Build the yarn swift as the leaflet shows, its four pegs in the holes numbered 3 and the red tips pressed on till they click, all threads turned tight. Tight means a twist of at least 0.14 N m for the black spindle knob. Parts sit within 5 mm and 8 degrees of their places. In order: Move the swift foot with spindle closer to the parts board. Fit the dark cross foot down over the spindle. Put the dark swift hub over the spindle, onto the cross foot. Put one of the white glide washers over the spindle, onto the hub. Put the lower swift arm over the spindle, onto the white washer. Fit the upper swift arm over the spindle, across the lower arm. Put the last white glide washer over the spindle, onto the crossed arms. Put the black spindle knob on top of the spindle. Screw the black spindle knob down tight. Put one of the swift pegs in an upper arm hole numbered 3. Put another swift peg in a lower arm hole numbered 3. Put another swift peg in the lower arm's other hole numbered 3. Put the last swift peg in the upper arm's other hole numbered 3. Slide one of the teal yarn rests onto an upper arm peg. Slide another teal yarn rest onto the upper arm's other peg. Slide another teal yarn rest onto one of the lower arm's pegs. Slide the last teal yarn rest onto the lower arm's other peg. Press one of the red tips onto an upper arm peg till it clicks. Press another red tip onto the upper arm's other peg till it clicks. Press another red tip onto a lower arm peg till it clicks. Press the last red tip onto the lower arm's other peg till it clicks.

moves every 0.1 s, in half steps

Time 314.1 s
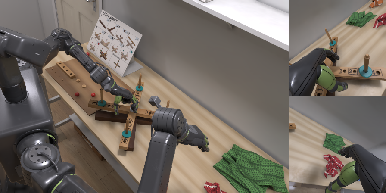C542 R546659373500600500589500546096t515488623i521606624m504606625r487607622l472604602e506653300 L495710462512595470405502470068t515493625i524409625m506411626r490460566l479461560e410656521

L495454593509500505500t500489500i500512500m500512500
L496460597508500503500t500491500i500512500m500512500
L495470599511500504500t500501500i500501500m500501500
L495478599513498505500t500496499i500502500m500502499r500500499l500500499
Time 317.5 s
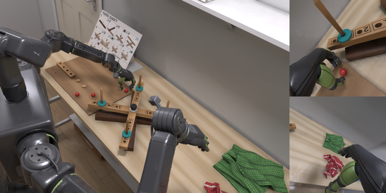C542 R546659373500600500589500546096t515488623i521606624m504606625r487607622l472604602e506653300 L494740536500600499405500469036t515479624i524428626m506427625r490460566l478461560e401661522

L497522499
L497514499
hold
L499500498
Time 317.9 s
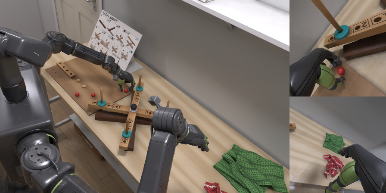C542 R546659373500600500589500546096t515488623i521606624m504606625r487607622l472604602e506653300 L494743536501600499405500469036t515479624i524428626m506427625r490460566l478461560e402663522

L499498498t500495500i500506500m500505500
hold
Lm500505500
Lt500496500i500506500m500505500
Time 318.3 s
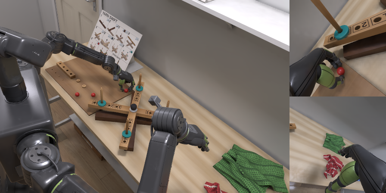C542 R546659373500600500589500546096t515488623i521606624m504606625r487607622l472604602e506653300 L494743536501600499405500469026t515474624i524433626m506433625r490460566l478461560e402663522

Lt500497500i500506500m500505500
Lt500496500i500506500m500505500
Lt500496500m500505500
Lt500501500i500500499m500505500
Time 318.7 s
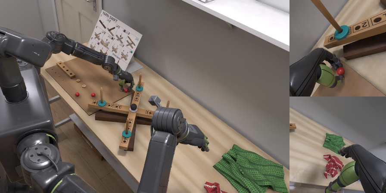C542 R546659373500600500589500546096t515488623i521606624m504606625r487607622l472604602e506653300 L494743536501600499405501469019t515472625i524438626m506438626r490460566l478461560e402663522

Lm500505500
Lt501494499i499505499m500501499r500500499l500500499
Lt501488497i499507499m500502498r500500497l501500497
Lt501490498i499505500m500500499
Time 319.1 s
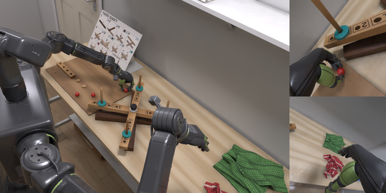C542 R546659373500600500589500546096t515488623i521606624m504606625r487607622l472604602e506653300 L494743536501600499405500469017t515472624i524439626m506440625r490460565l479461558e402663522

Li499504499m500502499r500500497
Lt501491498i499505498m500503499r500500497l501500497
Lt501490498i499506498r500500497
Lr500500497
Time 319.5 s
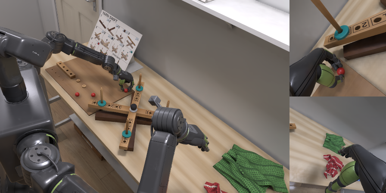C542 R546659373500600500589500546096t515488623i521606624m504606625r487607622l472604602e506653300 L494743536501600499405500469017t515471624i524439626m506440625r490460561l479461555e402663522

Lr500500497l500500498
L497496499t501489497i499507498l500500498
L498482501m500504498r500499497l500499498
L500460500t501488497l500499498
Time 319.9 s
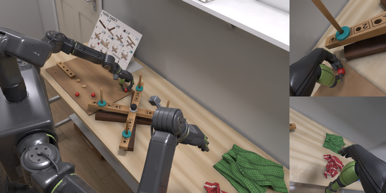C542 R546659373500600500589500546096t515488623i521606624m504606625r487607622l472604602e506653300 L494741537501600500405500469010t515467623i524443625m506440625r490460558l479460553e402663522

L501434497t501492498m500505498
L502412495t500499500i500501500m500501500r499498500l500499500e482464504
L504398494502502499500t500499500m500501500e486460504
L507396490500504500500t499503503i501500502m500501502r500501509l500501508e490464502
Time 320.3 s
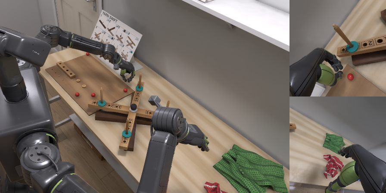C542 R546659373500600500589500546096t515488623i521606624m504606625r487607622l472604602e506652299 L494725536501600500405501469002t516462622i523446624m506443624r490458558l479459552e398656523

L503434492t499502502i500501501e494480501
L501474497t500500502i500503501m500502502r500501507
L500498500500500500500t500496500i500504500m500505500
Lt500495500m500505500
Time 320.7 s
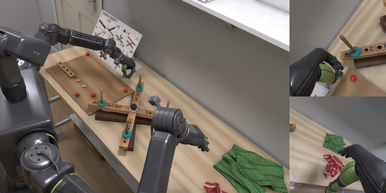C542 R546659373500600500589500546096t515488623i521606624m504606625r487607622l472604602e506652299 L495717535501600500405501470000t515461624i524448626m506447626r490460566l478461560e397653523

L497498499t500495500
Lt500495499i499503499m500502499r500500499l500500499
Lt501491497i499505498m500504498r500500498l501500498
L499500498500496500500t501496497i499501499m500500498
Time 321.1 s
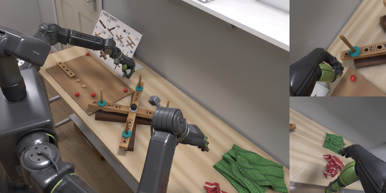C542 R546659373500600500589500546096t515488623i521606624m504606625r487607622l472604602e506652299 L495717535501600500405501470000t515458624i524450625m507449625r490460565l479461559e397653523

L500502500500490500500t500508499i501489501m500490500r500500499l501500500
L497508499500482500500t500518500i500482501m500485500r500500501l500500501
L496512500500474500500t500520501i500481500m500481501r500500502
L494514501500468500500i500487499m500486500
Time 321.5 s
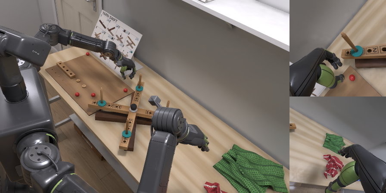C542 R546659373500600500589500546096t515488623i521606624m504606625r487607622l472604602e506652299 L495719535501600500410501456027t515475624i524432626m507433625r490460566l479461559e398654523

L494516501500466500500
L496516500500464500500i500497500
L496516502500464500500
L496516502500464500500
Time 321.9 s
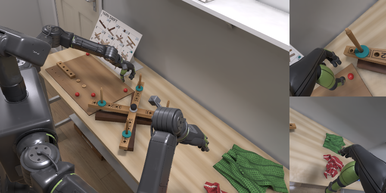C542 R546659373500600500589500546096t515488623i521606624m504606625r487607622l472604602e506652299 L494723536501600499425500434036t515479624i524428625m507427625r490460566l479461559e400656523

L494518501500464500500
L494516501500464500500e527504496
L496516500500464500500
L496516502500466500500
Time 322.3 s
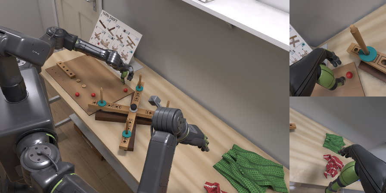C542 R546659373500600500589500546096t515488623i521606624m504606625r487607622l472604602e506652299 L493727536501600499446500416036t515479624i524428625m507427625r490460566l479461559e405657522

L496516500500470500500
L494510501500476500500
L496506500500484500500
R497498499 L497502499500490500500
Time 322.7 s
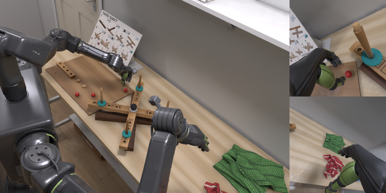C542 R546659373500600500589500546096t515488623i521606624m504606625r487607622l472604602e506652299 L492730537501600499460499409036t515479624i524428625m507427625r490460566l479461559e409659521

hold
hold
L495500503500506500500
L489500505500514500500
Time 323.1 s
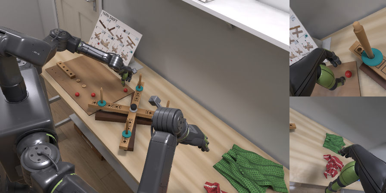C542 R546659373500600500589500546096t515488623i521606624m504606625r487607622l472604602e506652299 L492730537501600499458499409036t515479624i524428625m507427625r490460566l479461559e409659521

L484500508500522500500
L481500511500528500500
L478500515500532500500
L476500515500534500500
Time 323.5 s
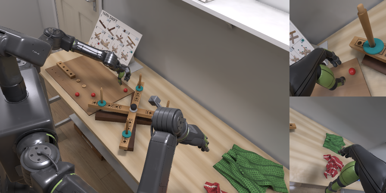C542 R546659373500600500589500546096t515488623i521606624m504606625r487607622l472604602e506652299 L488730540500600499440499420036t515479624i524428625m507427625r490460566l479461559e401659523

L474500516500536500500
L475502514500536500500e461490502
L475502514500536500500e468490502
L476500515500536500500e470490501
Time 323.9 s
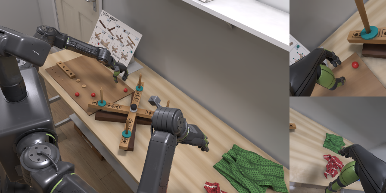C542 R546659373500600500589500546096t515488623i521606624m504606625r487607622l472604602e506652299 L483731543500600499420499440036t515479624i524428625m507427625r490460566l479461559e393657523

L474502514500536500500
L475500514500536500500
L475502514500536500500
L475500514500536500500
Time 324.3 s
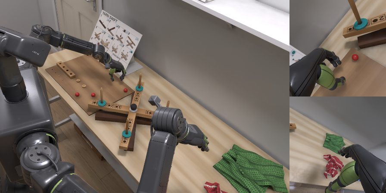C542 R546659373500600500589500546096t515488623i521606624m504606625r487607622l472604602e506652299 L478732546500600499407500463036t515479624i524428625m507427625r490460566l479461559e387656523

L474502514500536500500
L477500513500536500500
L475502514500536500500
L476500511499536498500
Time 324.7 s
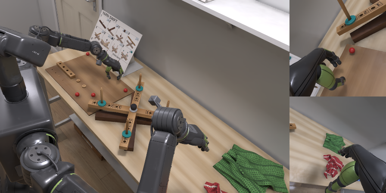C542 R546659373500600500589500546096t515488623i521606624m504606625r487607622l472604602e506652299 L474732549500600500401500485036t515479624i524428625m507427625r490460566l479461559e385657523

L476500511499538498500
L476500511500538500500
L476502511500538500500
L476502511500536500500
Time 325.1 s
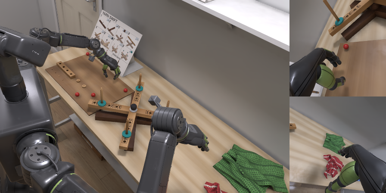C542 R546659373500600500589500546096t515488623i521606624m504606625r487607622l472604602e506652299 L469733552501600499401501512036t515479624i524428625m507427625r490460566l479461559e385660523

L479500512500534500500
L480500509500530500500
L485500507500522500500
L489498505502514499500
